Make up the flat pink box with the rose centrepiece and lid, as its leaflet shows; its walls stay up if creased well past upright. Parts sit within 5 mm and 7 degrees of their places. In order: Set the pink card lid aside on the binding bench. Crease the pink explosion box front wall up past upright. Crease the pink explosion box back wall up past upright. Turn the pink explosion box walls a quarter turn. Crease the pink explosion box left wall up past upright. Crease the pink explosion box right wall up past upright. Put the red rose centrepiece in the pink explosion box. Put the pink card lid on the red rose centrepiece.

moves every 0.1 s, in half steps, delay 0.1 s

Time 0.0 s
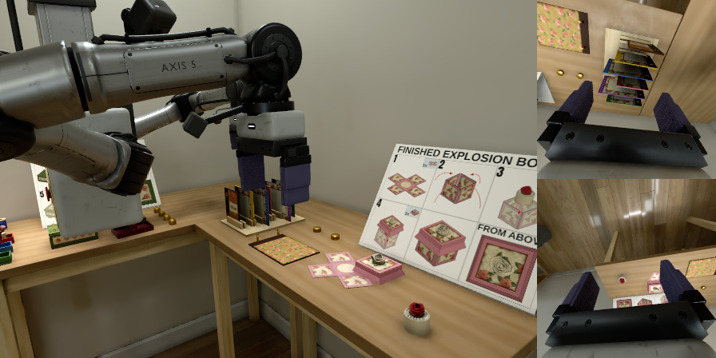C512 R500533373500600500445500583094e424498345 L480538534500600500445500584094e425503593

hold
B502500496
B508500486
B516500473
B525500459
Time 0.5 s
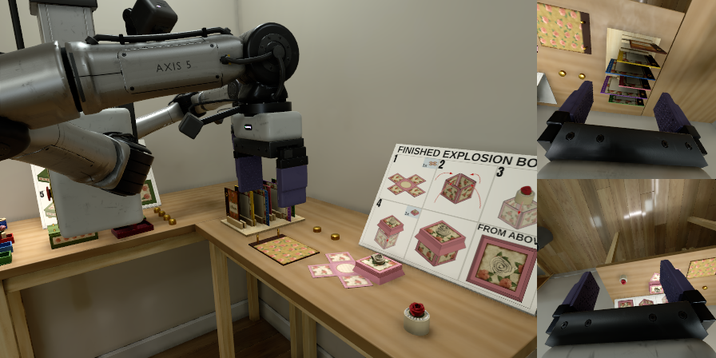C512 R498533370500600500448500586094e421498345 L484539531500600500448500586094e432503593

B533501447
B539503436
B544505428
B547507423
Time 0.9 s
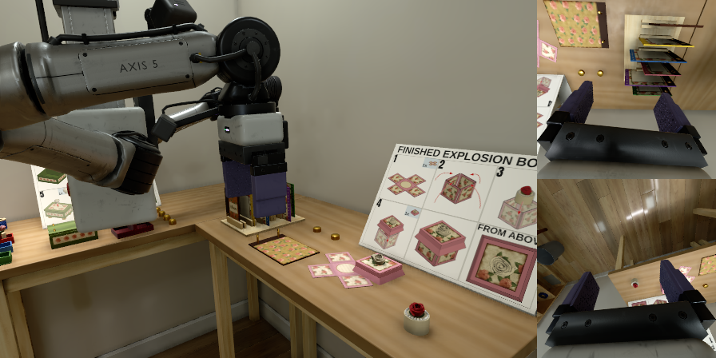C512 R492533362500600500461500592094e414498347 L502538524500600500461500592094e454503592

B548510421
B546513421
B543515425
B539515431
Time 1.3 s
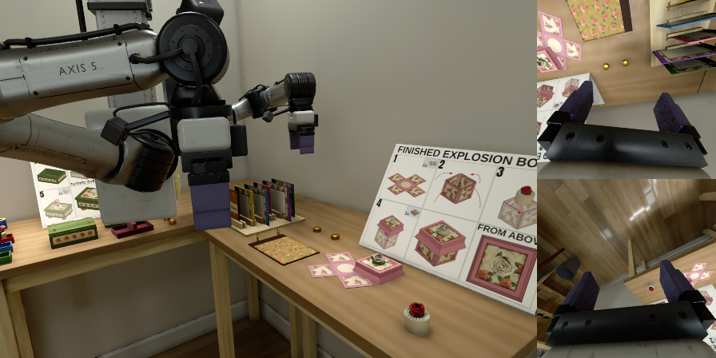C512 R477533354500600500485500599094e396498361 L527538508500600500486500599094e502503585

B533515439
B527514449
B519511462
B512508476
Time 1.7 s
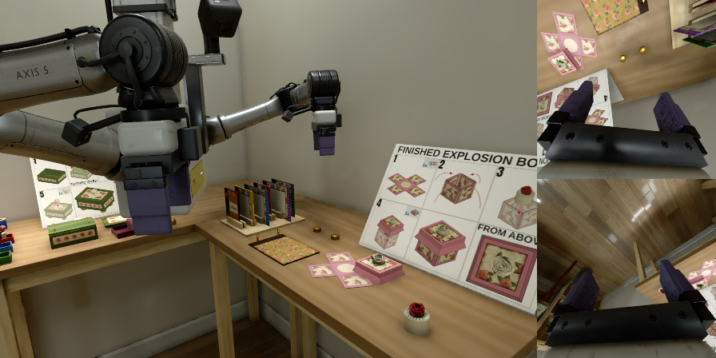C512 R466533354500600500501500600094e387498372 L538538498500600500501500600094e525503578

B505504490
hold
hold
hold
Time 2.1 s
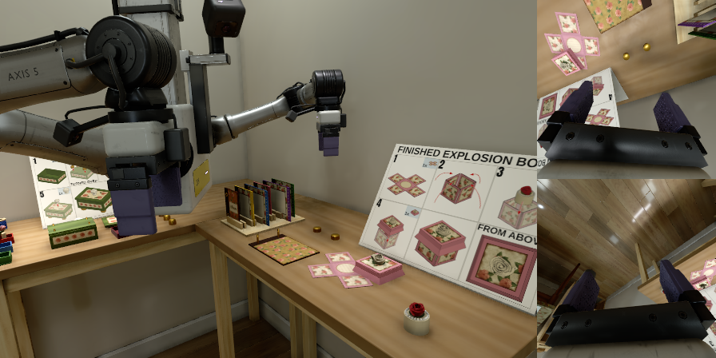C512 R464533354500600500502500600094e386498374 L539538497500600500503500600094e528503577

hold
hold
R521504521500496500494 L499514484500496500460
R544510544500492500500 L498530466500494500460
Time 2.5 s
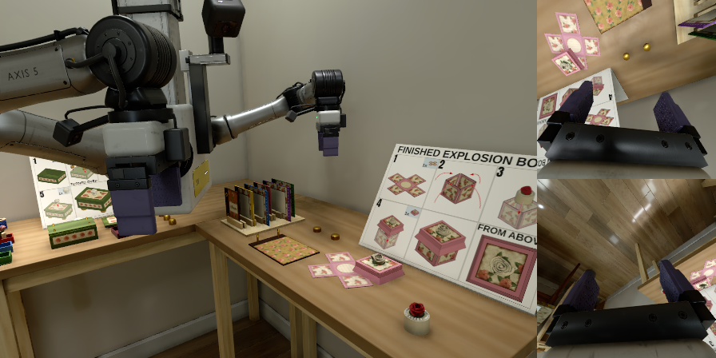C512 R465533355500600500502500600094e386498373 L539539496500600500502500600094e528503577

R570516566500486500500 L499548450500492500460
R582518580500484500500 L499560444500490500500
R589520585500482500500 L499570446500490500500
R589520587500482500500 L497574452498492500460
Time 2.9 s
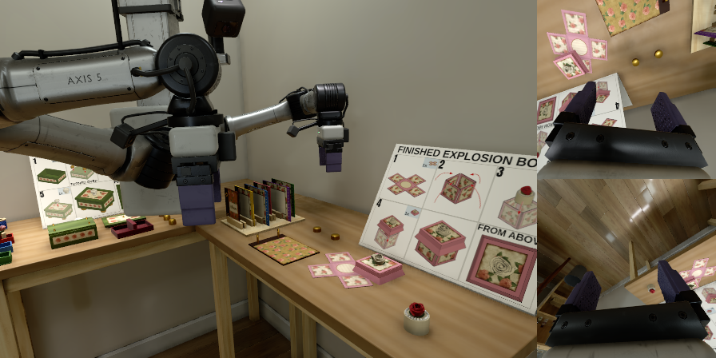C512 R481536370500600499491501600088e400499365 L539551486500600501495499600076e531509566

R591520587502482500500 L498580462498494500460
R587520586502484500500e630566449 L499582472500494498460e507538474
R576518574502486498500 L499572484500498498460
R561516561500488498500 L500560492500500500460
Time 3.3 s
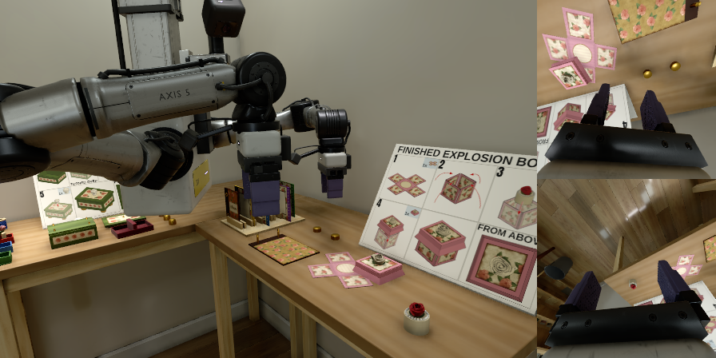C512 R499540387500600500479500598088e425511355 L538567479500600500491500600040e532517561

R553514553500490500500 L500552496500500500460
R546512546502492500500e622620498 L500544498e500518496
R540510538502492500500e585562508 L500528498e500514498
R534504530500492500500e556516507 L500518498
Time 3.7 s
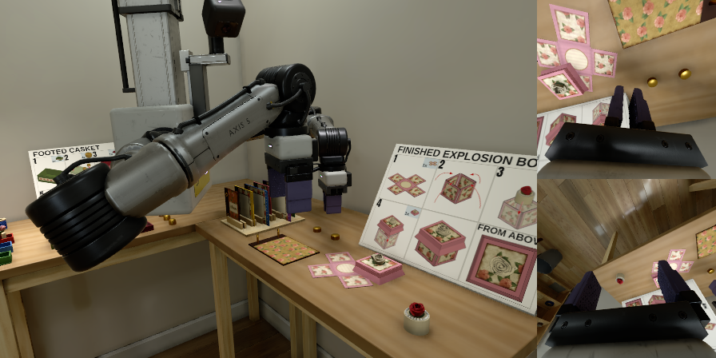C512 R508543397500600500473500596088e448532354 L539576479500600501491499600004e532522560

R530506528500494500500e548510507 L498518496
R532506530500494500500e549508509 L500516498
R532508532500494500500e549506511 L500516500
R549512550500490500500e575510522 L500510500
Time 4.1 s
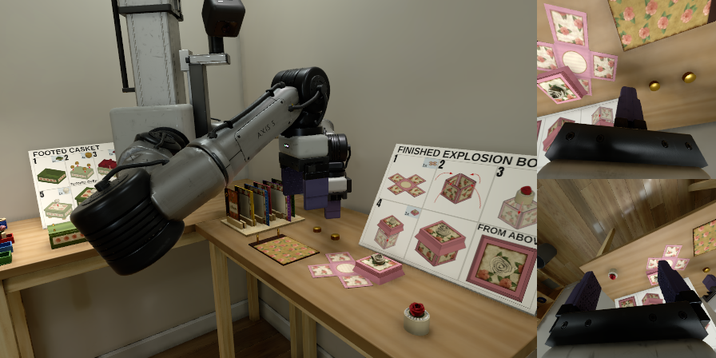C512 R515544403500600500469500595088e459534356 L538579478500600500492500600000e533524559

R572516570500486500500e600508533
R589520585500482500500e610492542
R591522587500482500500e598472545 Le500498500
R587528586500484498500e589464545
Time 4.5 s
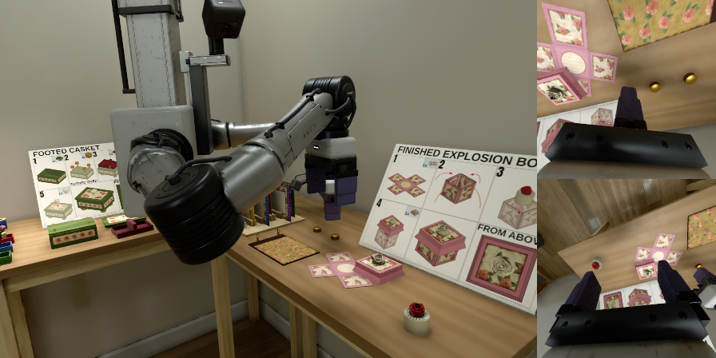C512 R531548419499600500458500591088e480532364 L539580479500600501491500600000e533525559

R582538582502486498500e581466550 Le500498500
R580556578502488498500e575490552 L500502500
R574570570500490500500
R563588563500494500500
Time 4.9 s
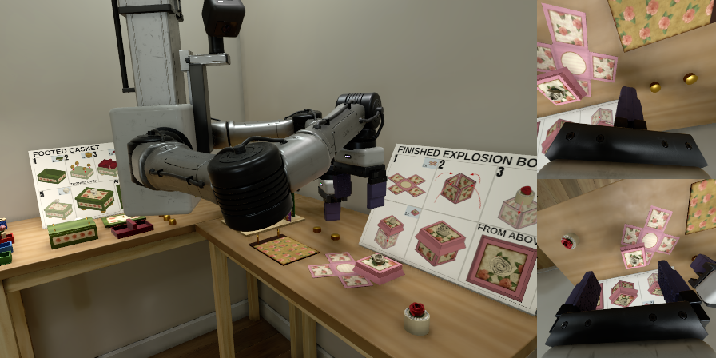C512 R548558435500600499450500587088e496530375 L538580478500600500491500600000e533524559

R553602553
R538594540
R527576527
R517546515
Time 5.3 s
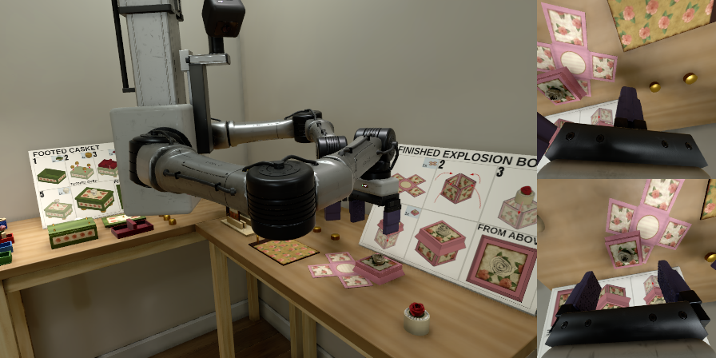C512 R556576444499600499449500586088e504538383 L538580478500600500491500600000e533524559

hold
hold
R500500498
hold
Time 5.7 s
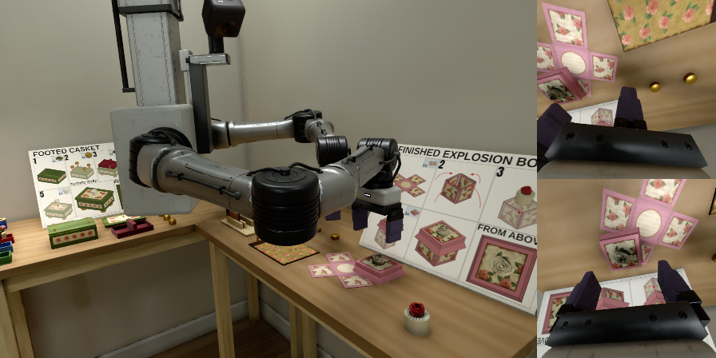C512 R557579445500600500449500586088e504539383 L538580478500600500491500600000e533524559

hold
R502518496
R506536494500498500500
R508544492
R508542494500498500500e496512498
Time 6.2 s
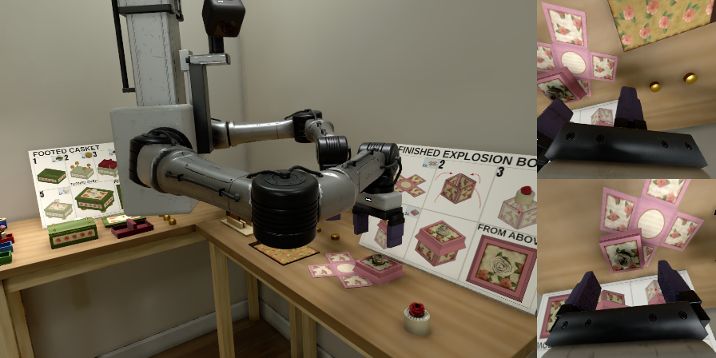C512 R558582444500600500449500586088e504541383 L538580478500600500491500600000e533524559

R504538496e496512498
R502536498e496512498
R500542500
R500548500500500500490
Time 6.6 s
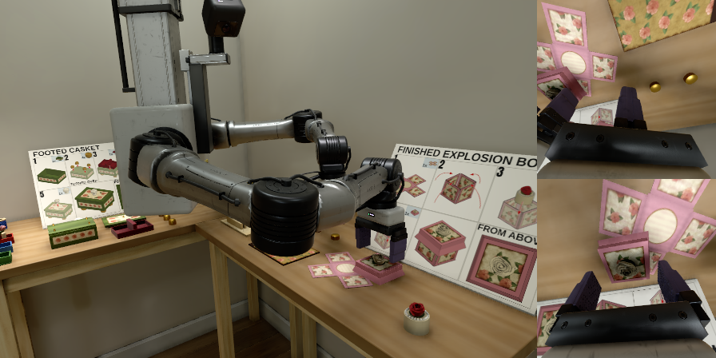C512 R559591443500600500448500586088e503545384 L538580478500600500491500600000e533524559

R500540500
R500526500
R500512500
R500504500
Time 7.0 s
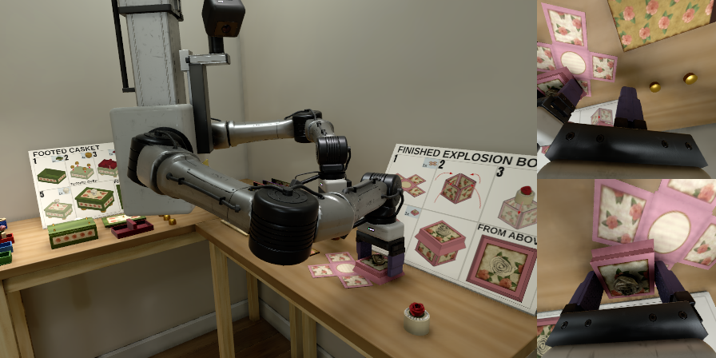C512 R559598443500600500448500586078e503548384 L538580478500600500491500600000e533524559

hold
R500500500500500500494
hold
R500498498500500500495
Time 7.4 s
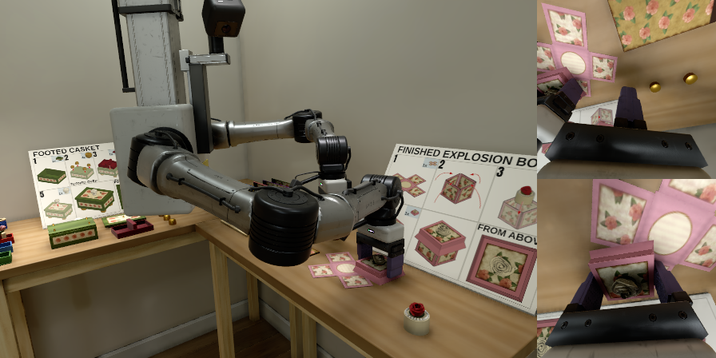C512 R559599443500600500448500586075e503548384 L538580478500600500491500600000e533524559

R502486494
R507474482
R520478457
R530490432
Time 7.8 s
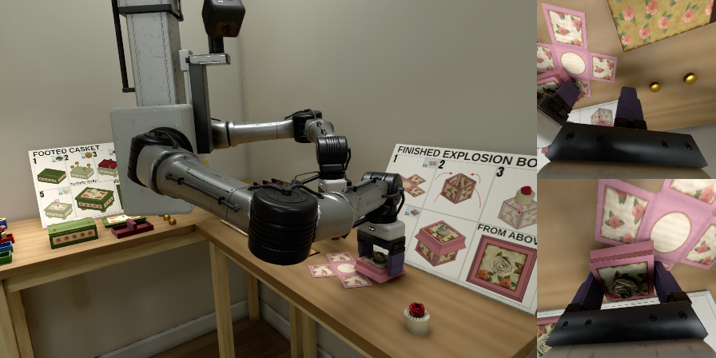C512 R560596441500600500448500586075e502546382 L538580478500600500491500600000e533524559

R534500420
R532502422
R523512443
R514520469
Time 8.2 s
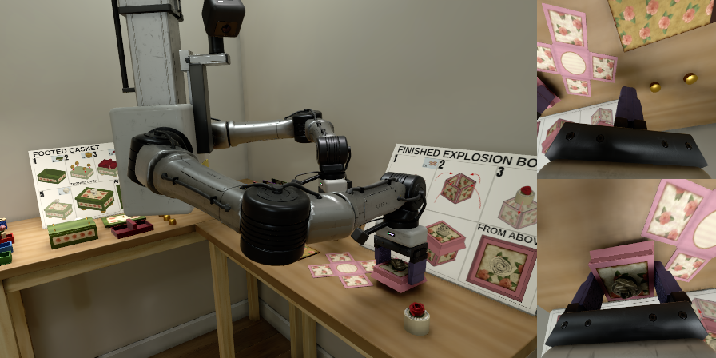C512 R566595425500600500448500586075e499545379 L538580478500600500491500600000e533524559

R507520488
R502512496500500500510
R500506500500500500508
R500502500
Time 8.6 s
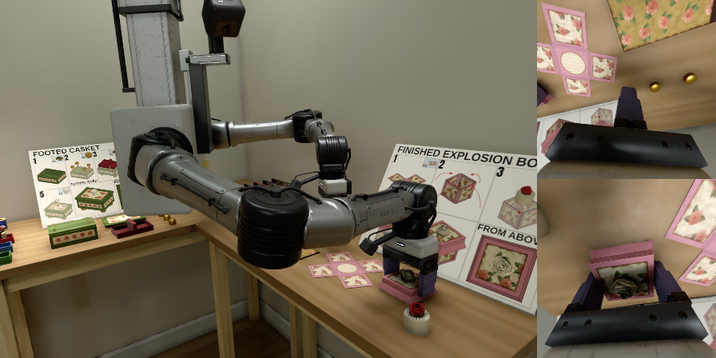C512 R568599423500600500448500586075e499546379 L538580478500600500491500600000e533524559

hold
hold
hold
R500496500
R500478500e500484496
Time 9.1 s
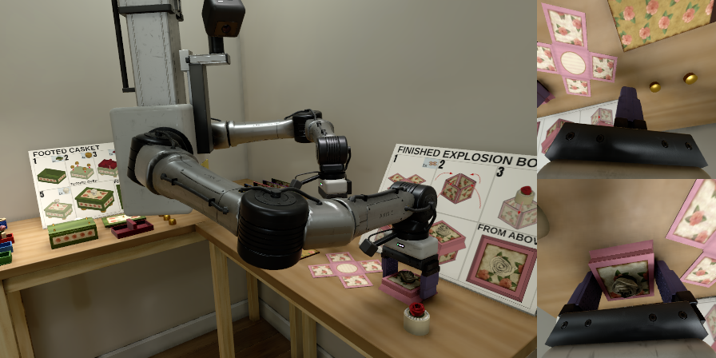C512 R568599423500600500448500586083e499547379 L538580478500600500491500600000e533524559

R500456500
R500440500
R498440502502500500460
R487462511506506500460
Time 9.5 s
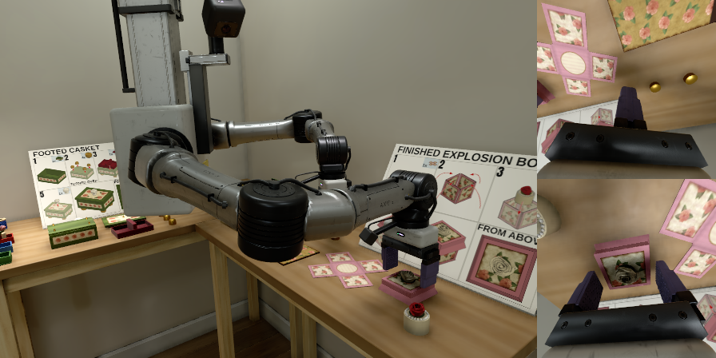C512 R568590423500600500448500586083e499542378 L538580478500600500491500600000e533524559

R471486524512514501460 L500504500
R456500538518524505460 L502516498
R444500547524528507460 L504528494
R440500549524530507460 L506534492
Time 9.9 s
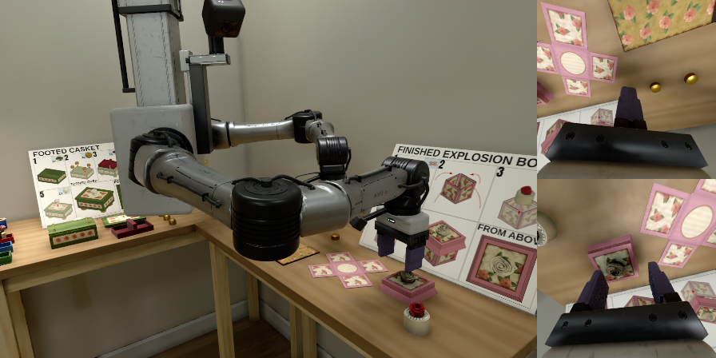C512 R561586428499599510459490591054e495543375 L539582478500600500491500600000e533526558

R440500549524530507460 L506532494
R441500551526530509460e471506479 L502522498
R442500549527528511500 L502508500
R452498541521524511500
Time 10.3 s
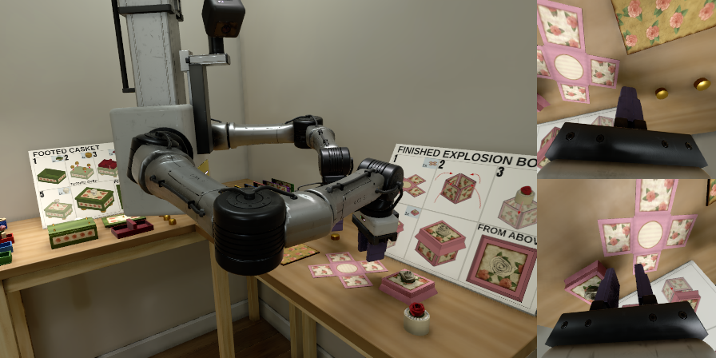C512 R549586439498596528480472594018e489545371 L540587477500600500491500600000e533529557

R464500532517518509500
R481500519
hold
R500500500500500500500
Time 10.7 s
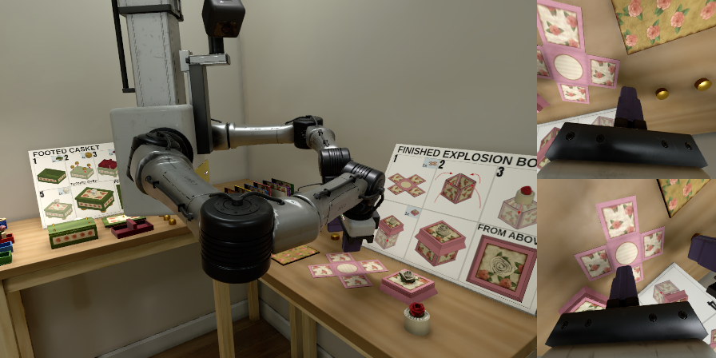C512 R543586444497593537492463592000e486546369 L540587477500600500491500600000e533529557

hold
R500506502 L500504500
R499530512 L500530500
R499558524 L500558498
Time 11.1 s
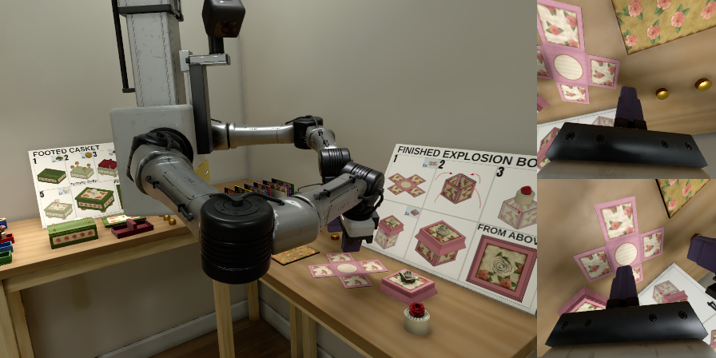C512 R543588445497593537492463592000e487547370 L540589477500600500491500600000e533530557

R498566530 L500568498e498536494
R497556526 L500556496e498526492
R499538514500502500500 L502538496
R500526504 L502522494
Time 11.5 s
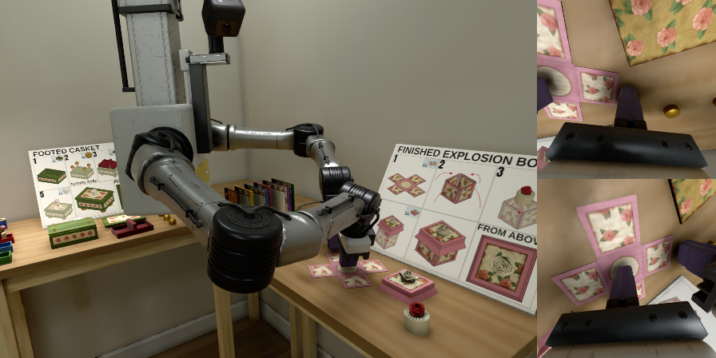C512 R542600450496593537492463592000e489552373 L540601476500600501491499600000e532537555

L501508490
R500508500 L501502486
L501490484
L499474486
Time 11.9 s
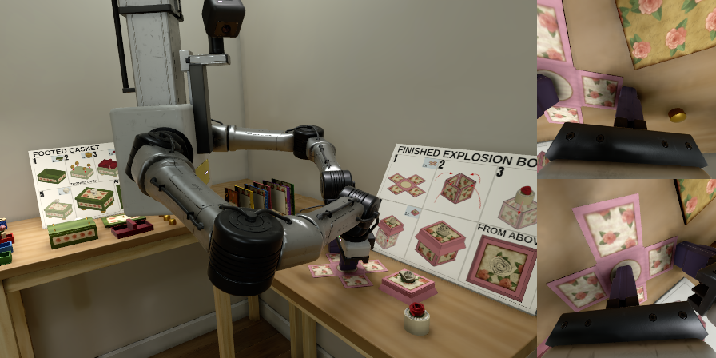C512 R542600450497593537492463592000e489552373 L540601475500600501492499600000e532537553

L499462484
L499462482
L498480498
R498506502 L497502516
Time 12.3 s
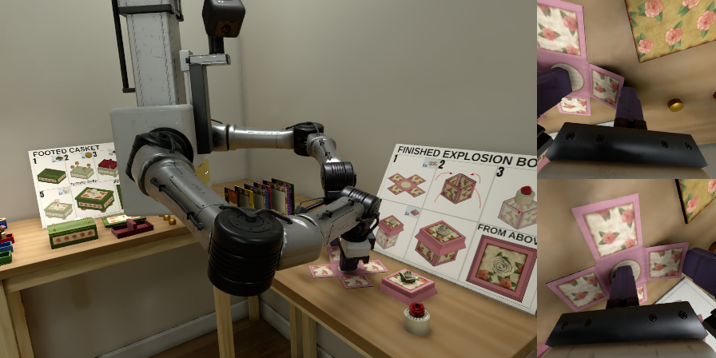C512 R542600450497593537492463593000e489552373 L540595473500600501491499600000e532534553

R498496502 L495518524498500500500
R500484496 L497520518
R502478470492500498500 L498518508
R507480436482500497500 L502518502
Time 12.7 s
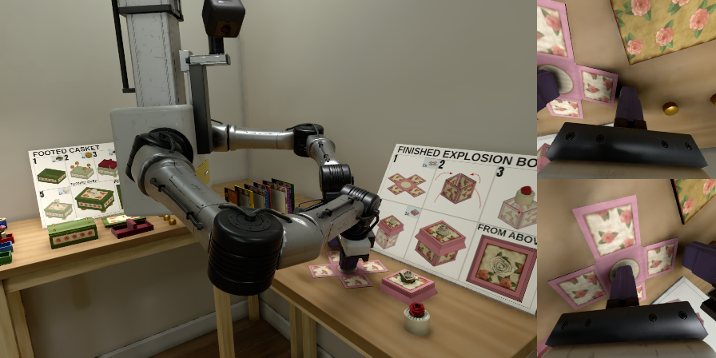C512 R542598448497593535492464593000e488551372 L540599477500600500491500600000e532536556

R508494419474500497500 L502516498e500502494
R506508424472500499500 L500514498
R504522454480500499500 L500508498
R501530482490500499500 L500504498
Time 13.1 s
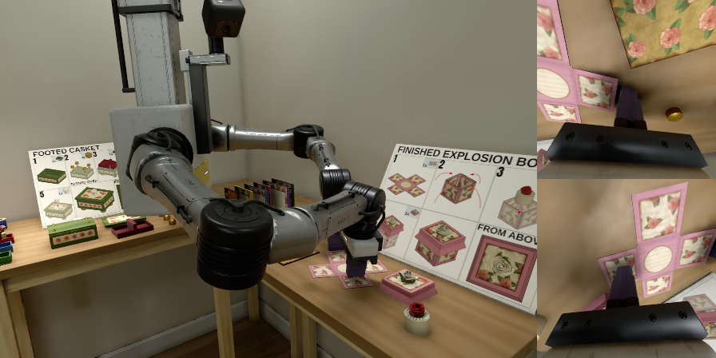C512 R544599434498598519492481598000e485548369 L540601476500600500491500600000e532537556

R500522498
R500508500498500500500
hold
hold
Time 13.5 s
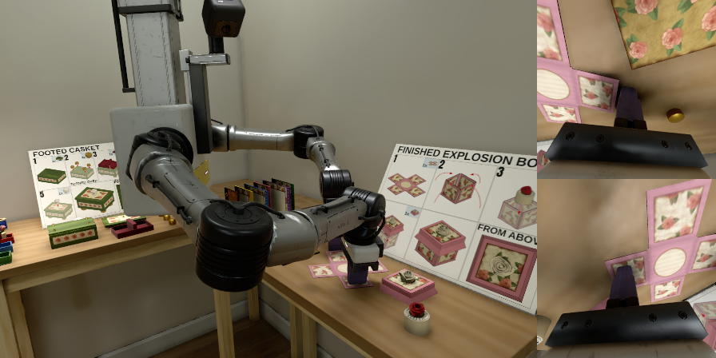C512 R544601433499599517492483598000e485549369 L540601476500600500491500600000e532537555

L500500494
L501498486498500500500
L501486482484500499500
L503472480470500498500
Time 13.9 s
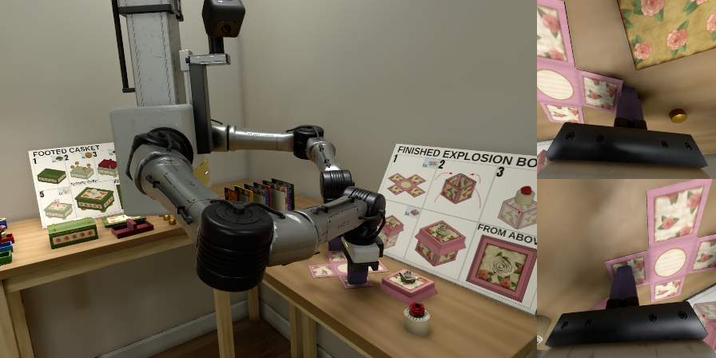C512 R544601433499599517492483598000e485549369 L540601474500600496491504600000e532537555

L503464474462500496500
L502464466460500496500
L504468456460500496500
L503478450460500496500
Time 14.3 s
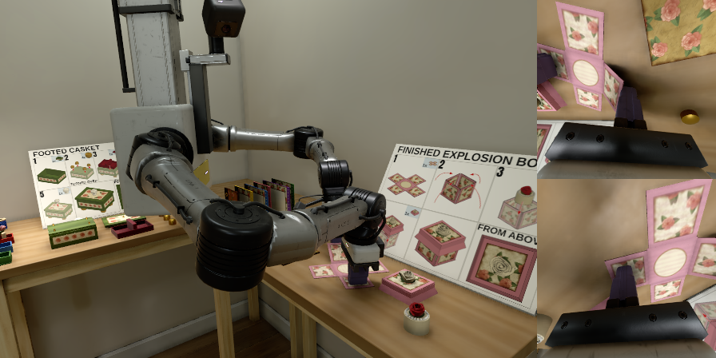C512 R544601433499599517492483598000e485549369 L541593468503595470492531595000e532540562

L503490452460500496500e497530510
L504500454464500498500
L504510454474500497500
L502518456486500499500
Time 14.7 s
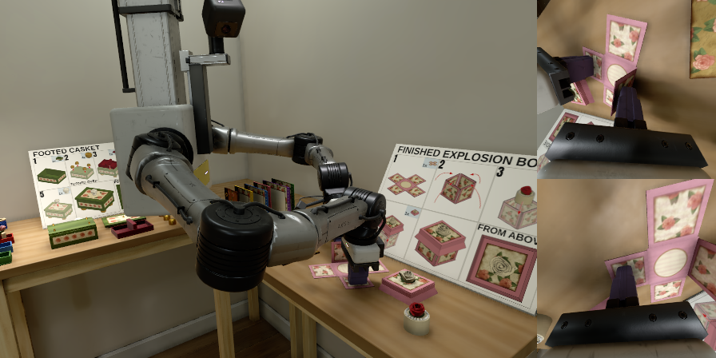C512 R544601433499599517492483598000e485549369 L542593457504585447493553585000e531546563

L502526464
R498506504 L501528474
R498496504e502492500 L501528484
R498486498498500500500 L500526492
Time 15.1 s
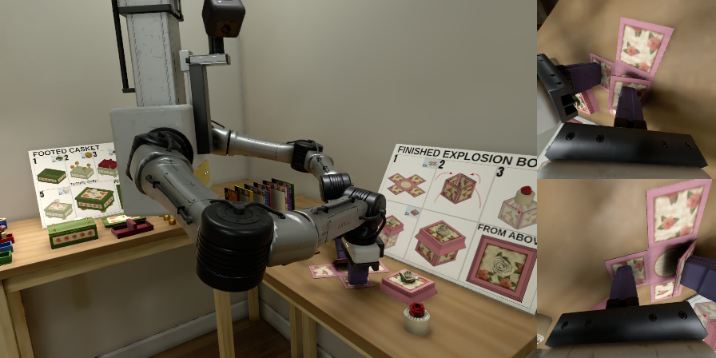C512 R544601433499599517492483598000e485548369 L542598451504584446493555583000e530551557

R502488466484500499500
R507496434470500498500 L500502500
R505510446474500497500
R501520482486500499500
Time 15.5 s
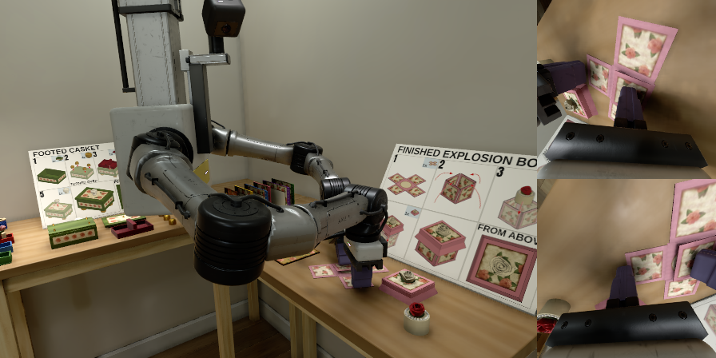C512 R545600424500600502492498600000e485546368 L542599451504584445493555583000e530551557

R497518512
R497504522
R497490520
R499476516
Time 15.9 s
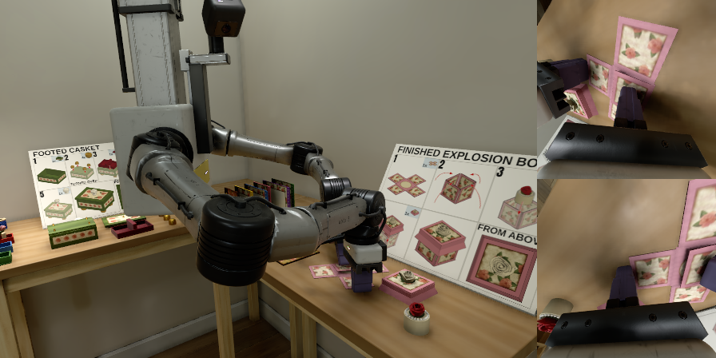C512 R544601426500600499492501600000e486547369 L542599451504584446493555584000e530551557

R499464518
R499464520 L498500496
R500482504 L498488502
R501506482 L499476512
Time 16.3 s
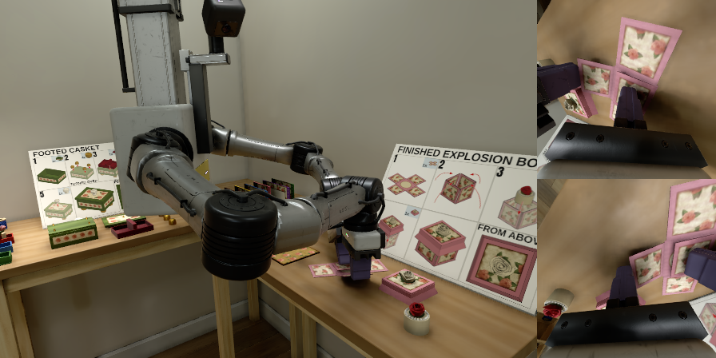C512 R544595428500600500492500600000e487545370 L542598451504584446493554584000e530551557

R501524474 L497468528
R501530484 L496470538e506478540
R500528498 L496474542504500500500e506474538
R500520504e502502502 L498480540510500501500e505472526
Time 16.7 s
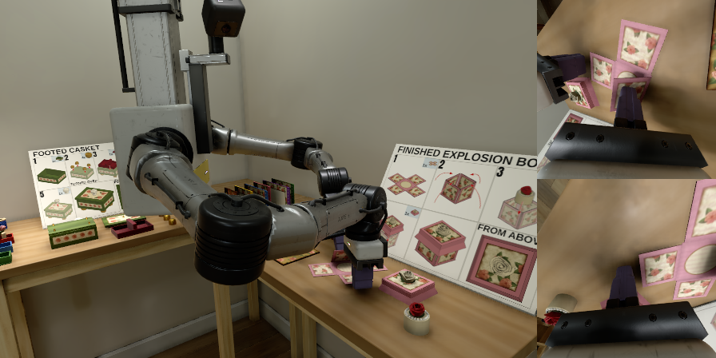C512 R544600424500600500492500600000e485546369 L542593457505584446493554584000e531548562

R500510502 L498496534520500503500
R500502500 L498512530528500503500
L499530516534500502500
L500542502538500504500
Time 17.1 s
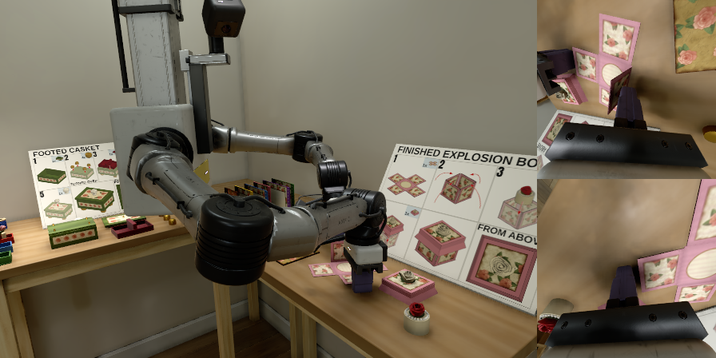C512 R544601425500600500492500600000e485546369 L541593464503591459492541591000e532543564

L499544490540500504500
L499536486538500504500
L499520486532500502500
L501508488526500501500
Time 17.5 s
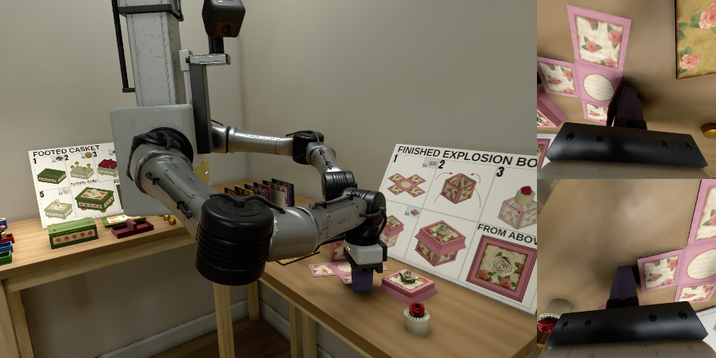C512 R544601425500600500492500600000e485546369 L541601462501599485492515599000e531541551

L500502492516500501500
hold
hold
hold
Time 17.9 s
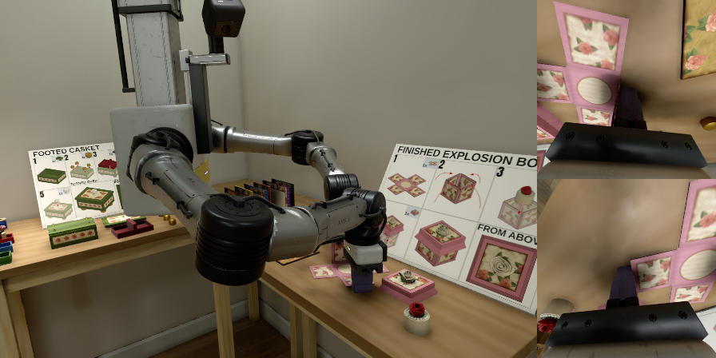C512 R544601425500600500492500600000e485546369 L541601461500600495492505600000e530540543

hold
R502500504 L502500498
R502498506502500500500 L504502496
R501486512516500501500
R499474516530500502500
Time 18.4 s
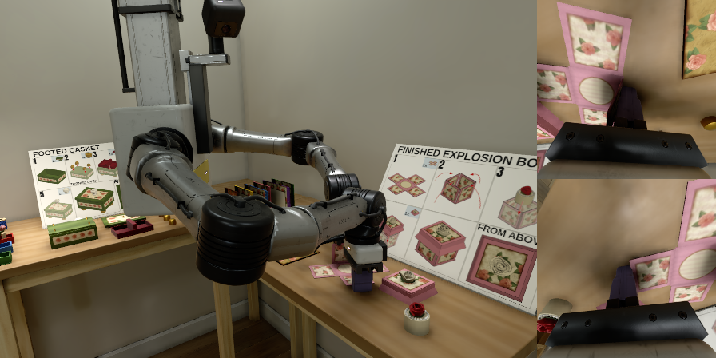C512 R544600426500600504492496600000e485546369 L541601461500600495492505600000e530540542

R499464526538500504500
R498464536540500504500
R496470546540500504500
R495480550540500502500
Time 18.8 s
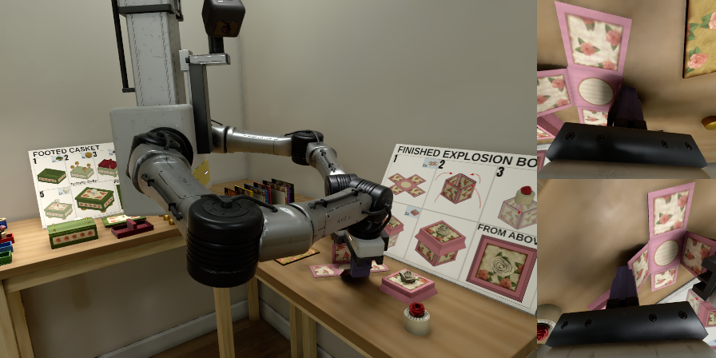C512 R544593432497595531492469595000e482546367 L542601460500600495492505600000e530540542

R497490548538500502500
R496500546536500502500 L500500498498500498500
R496512546526500503500 L500500498490500499500
R494518544514500501500 L500498500480500499500e508500532
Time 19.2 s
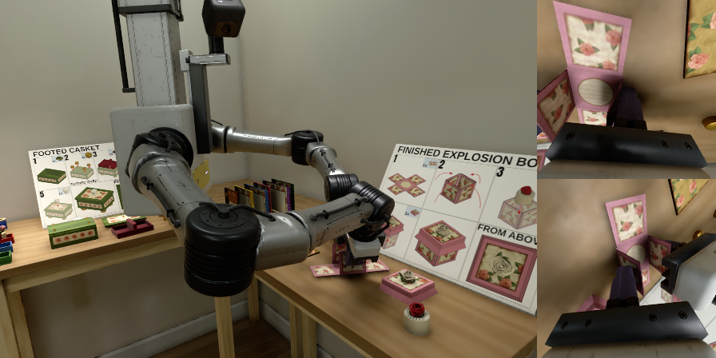C512 R543592441496586551493449585000e481549367 L542601460501600494492506599000e530540542

R496524538e515510511 L500496504470500498500
R498528530 L500494506464500496500
R499528518 L498492508464500498500
R499526510 L499490512468500498500
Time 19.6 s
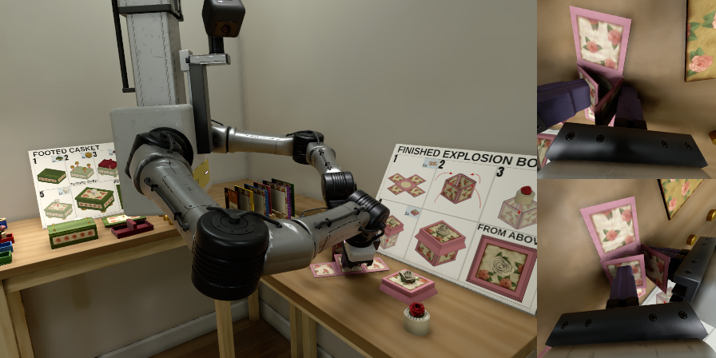C512 R543598449495584554493446584000e484552369 L542600461503595470492530595000e532542555

R498516504 L497482520484500499500
L497470528504500500500
L496456534520500503500
L500448540524500503500
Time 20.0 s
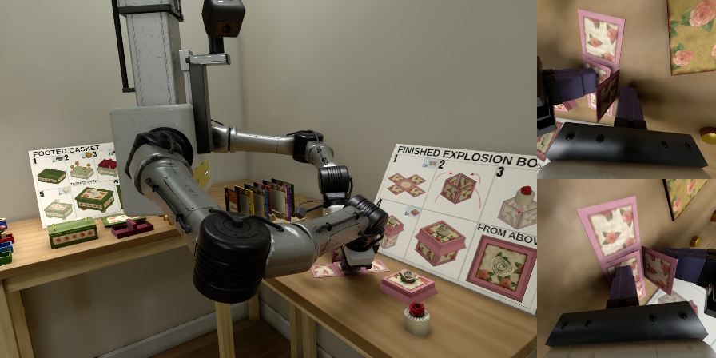C512 R543599449496584554493445583000e484553370 L541594466503595469492532595000e532539562

L512446541516500501500
R498504500 L526446545
R500490494 L537460552
R499476486 L541478552
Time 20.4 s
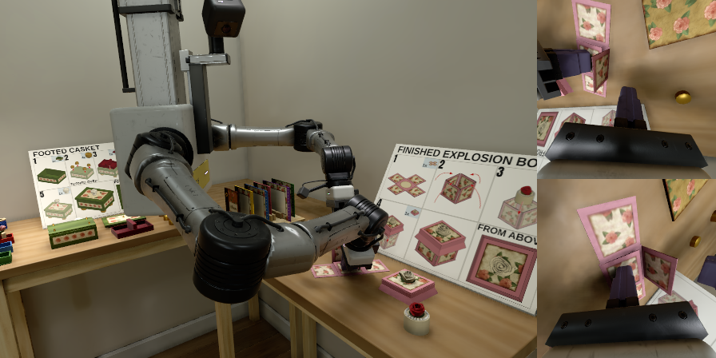C512 R543599449495584554493446584000e484553369 L546584476503597475492525597000e533532568

R502466470 L528494535
R504468458
R504472458496500500500 L500502500502500500500
R502476464492500500500
